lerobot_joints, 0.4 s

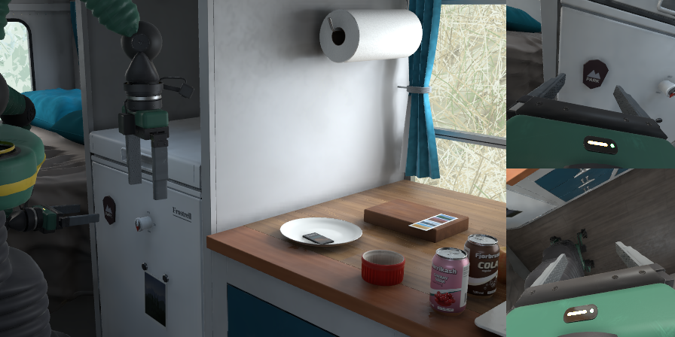R joints 14 6 -10 136 2 39 -25, 325 -310 986, 0 0 -100, 0 -100 0, 110. L joints 48 107 -10 90 -37 -104 -3, 428 451 705, 98 17 -11, 17 -99 -1, 110. Torso joints 662. Base. Camera -115 -1411 1307, 50 83 -24, 85 -52 0
{"right_j1.pos": 14.0, "right_j2.pos": 5.7, "right_j3.pos": -9.8, "right_j4.pos": 135.6, "right_j5.pos": 1.7, "right_j6.pos": 38.8, "right_j7.pos": -25.0, "right_grip.pos": 100, "left_j1.pos": 47.7, "left_j2.pos": 107.2, "left_j3.pos": -9.7, "left_j4.pos": 90.2, "left_j5.pos": -36.5, "left_j6.pos": -103.5, "left_j7.pos": -3.3, "left_grip.pos": 100, "t1.pos": 661.6, "forward.pos": 0.0, "left.pos": 0.0, "turn_left.pos": 0.0}

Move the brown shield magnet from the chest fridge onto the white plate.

{"right_j1.pos": 13.9, "right_j2.pos": 5.8, "right_j3.pos": -9.8, "right_j4.pos": 135.6, "right_j5.pos": 1.7, "right_j6.pos": 38.8, "right_j7.pos": -24.9, "right_grip.pos": 100, "left_j1.pos": 50.5, "left_j2.pos": 116.4, "left_j3.pos": -8.9, "left_j4.pos": 76.8, "left_j5.pos": -37.0, "left_j6.pos": -105.7, "left_j7.pos": -1.5, "left_grip.pos": 100, "t1.pos": 661.7, "forward.pos": -0.1, "left.pos": -0.2, "turn_left.pos": 0.0}
